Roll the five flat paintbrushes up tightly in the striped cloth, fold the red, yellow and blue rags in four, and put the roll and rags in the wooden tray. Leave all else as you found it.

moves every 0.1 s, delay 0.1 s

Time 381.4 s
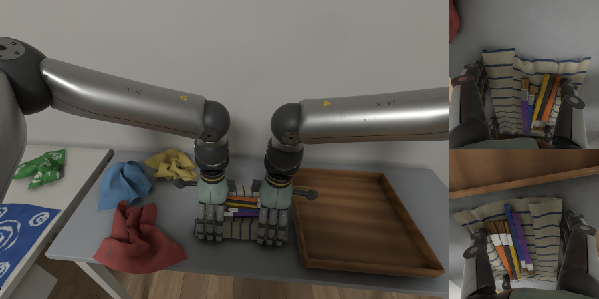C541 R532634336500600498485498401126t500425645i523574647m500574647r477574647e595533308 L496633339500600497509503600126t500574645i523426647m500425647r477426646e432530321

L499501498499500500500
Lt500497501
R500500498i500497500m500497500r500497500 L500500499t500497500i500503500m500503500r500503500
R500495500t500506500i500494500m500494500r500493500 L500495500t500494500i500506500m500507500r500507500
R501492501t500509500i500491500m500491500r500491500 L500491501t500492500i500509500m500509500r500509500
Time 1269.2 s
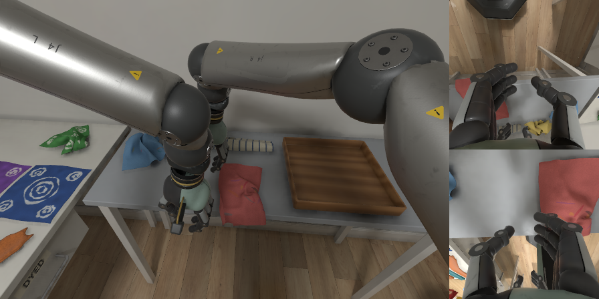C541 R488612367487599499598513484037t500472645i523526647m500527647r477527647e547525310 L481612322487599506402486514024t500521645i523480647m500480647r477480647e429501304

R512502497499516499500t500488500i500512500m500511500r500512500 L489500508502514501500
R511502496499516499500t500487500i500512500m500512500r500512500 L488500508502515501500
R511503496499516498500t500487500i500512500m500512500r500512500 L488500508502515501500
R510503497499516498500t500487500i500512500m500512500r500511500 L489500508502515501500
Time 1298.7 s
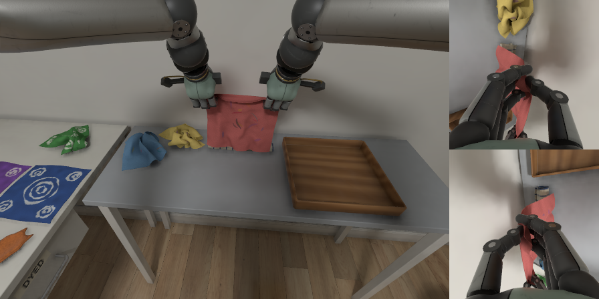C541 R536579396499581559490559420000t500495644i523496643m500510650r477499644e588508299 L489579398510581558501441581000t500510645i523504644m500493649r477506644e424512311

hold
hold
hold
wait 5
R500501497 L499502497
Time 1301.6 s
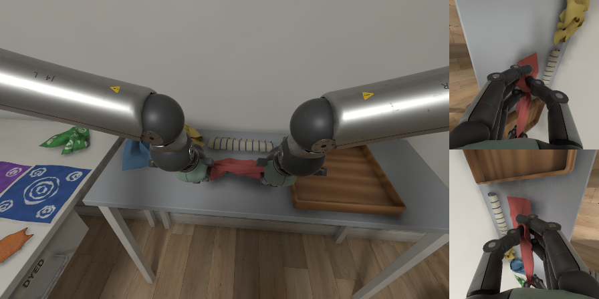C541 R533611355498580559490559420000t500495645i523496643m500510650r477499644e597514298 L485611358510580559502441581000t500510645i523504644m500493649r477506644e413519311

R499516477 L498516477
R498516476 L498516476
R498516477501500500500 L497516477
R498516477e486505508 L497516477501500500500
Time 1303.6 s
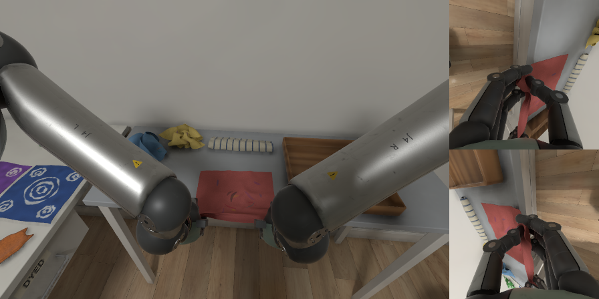C541 R532628330499581559490559420000t500495644i523496643m500510650r477499644e582521307 L484629333510581558502441581000t500510645i523504644m500493649r477505644e428526319

R502479514489500500500 L502484512490500502500
R502480517488499500500 L503483515489501502500
R502482520488499500500e519494488 L503484517488501502500
R502485523487499500500e511496492 L503486519487501502500
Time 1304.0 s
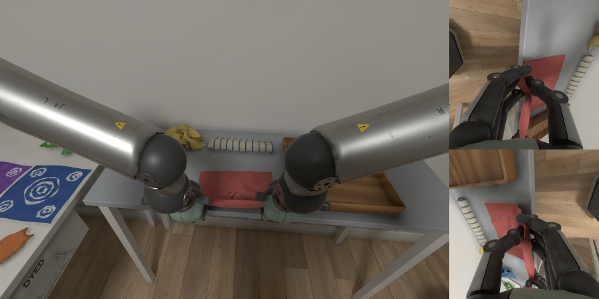C541 R532620337499589546491545411000t500495644i523496643m500510650r477499644e594517301 L484623338507589546504454589000t500510645i523504644m500493649r477505644e417522315

R502489524486499500500 L502490520486500503500
R502491526485500500500 L503492522485500503500
R503494526485500500500 L504494522486501503500
R502498526485500500500 L503498522486501503500
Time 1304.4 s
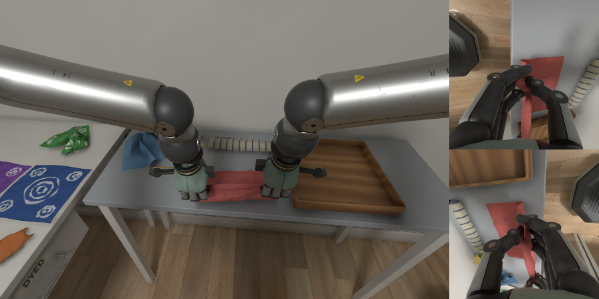C541 R533615347499597526492525404000t500495644i523496643m500510650r477499644e596516300 L485619347504597525506475597000t500510645i523504644m500493649r477505644e416521313

R502502526485500500500 L503501523486500503500e523503509
R502506526486500500500 L503504522486500503500e528504510
R503509525486500500500 L503505522487500502500
R503512523487500500500 L502509520487500502500
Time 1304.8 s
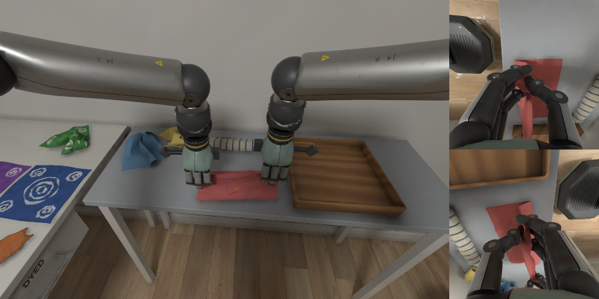C541 R534617358500600503493503400000t500496644i523496643m500510650r477499644e587519305 L486620357501600504507496600000t500509645i523504644m500493649r477506644e425522316

R502514521488500500500 L502511518489500501500
R501517518490500501500 L502513516491500501500
R501519515492501501500 L501514513492500501500
R502519512494501500500 L502514509494500501500
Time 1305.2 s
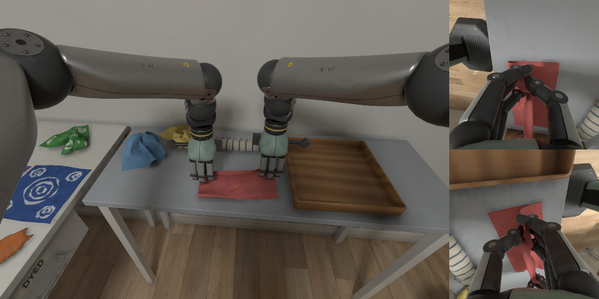C541 R534624367499599485493485401000t500496644i523496643m500510650r477499644e571527311 L487626364499599487507513599000t500509645i523504644m500492649r477506644e438528321

R502517509496500500500 L502512507496500501500
R501511505498500500500 L500508504498500500500
R500506502499500500500 L500505502499500500500
R500503500
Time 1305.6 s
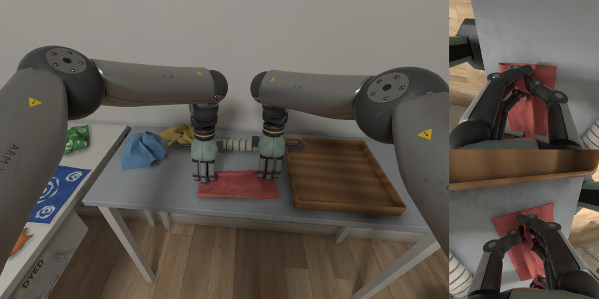C541 R535631371499598479493479402000t500496644i523496643m500510650r477499644e560536314 L487630367499598481507519598000t500509645i523504644m500492649r477506644e446533322

hold
hold
hold
hold
L500499499499500500500
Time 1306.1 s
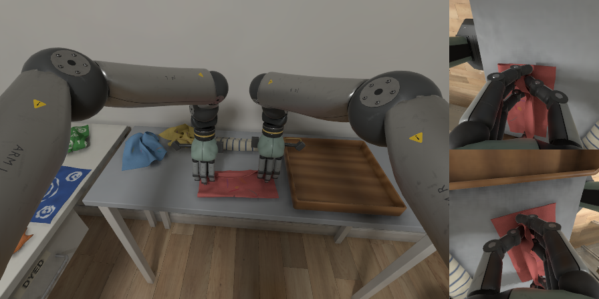C541 R535631371499598479493479402000t500496644i523496643m500510650r477499644e558538315 L488631367499598480507520598000t500509645i523504644m500492649r477506644e447534323

R501499497
hold
hold
hold
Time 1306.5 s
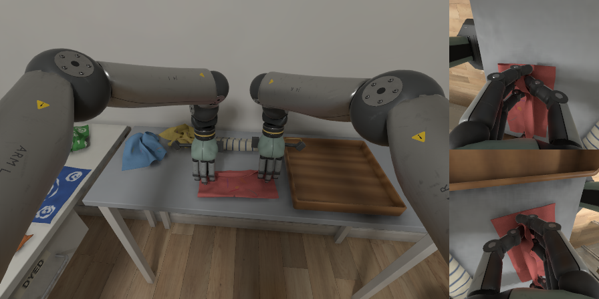C541 R535631371499598479493479402000t500496644i523496643m500510650r477499644e559538314 L488631367499598480507521598000t500509645i523504644m500492649r477506644e448534323

R500497496501500500500 L499497497501500500500
R500494494 L499495495502500500500
R500488491503500500500 L500491492503500500500
R499483488504500500500 L499487490504500500500
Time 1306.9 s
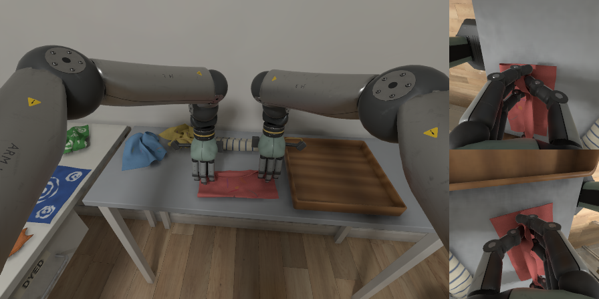C541 R535630370499598481493481402000t500496644i523496643m500510650r477499644e561536314 L487630366499598481507519598000t500509645i523504644m500492649r477506644e446533322

R500479485506500500500 L499484487506500499500
R499478482507500499500 L498483485506500499500
R498480478508500499500 L497485481507499499500
R497484475509500500500 L497488478509499499500
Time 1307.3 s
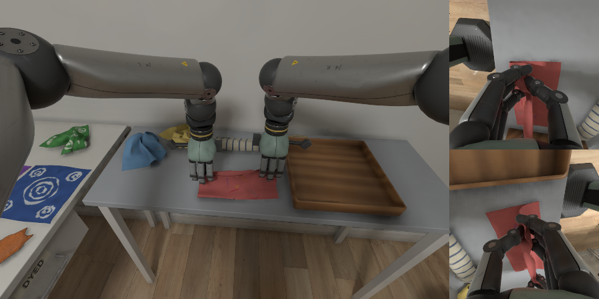C541 R534621364500600490493490401000t500496644i523496643m500510651r477499644e574527311 L487623361499599490507510599000t500509645i523504644m500492649r477506644e437527320

R497487473509500500500e529484486 L498490476509500499500
R498490472509500500500e524487487 L498491476509500499500
R498493472510500500500 L497495475510500498500
R497496471512500500500 L497497474511500498500e480493491
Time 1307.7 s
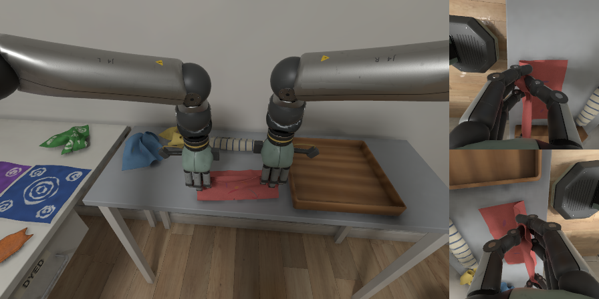C541 R533616353500600505493505400000t500496644i523496643m500510651r477499644e588520305 L486619352501600505507495600000t500509645i523504644m500492649r477506644e425523317

R497500471512500500500 L497501473511500498500
R497503471512500500500 L497503473511500498500
R497507472511500500500 L498506474511500498500
R497510474511500500500 L498508476511500498500
